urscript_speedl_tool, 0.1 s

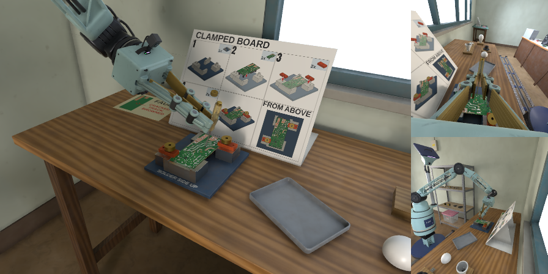R 5 305 586, 75 45 -48, -54 0 -84, 13. Camera 440, 1 51 86, 100 -1 0

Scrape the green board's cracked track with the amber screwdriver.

speedl(in_tool([0.005, -0.002, 0.002, 0.00, 0.00, 0.00]), a=5)
rq_move(244)
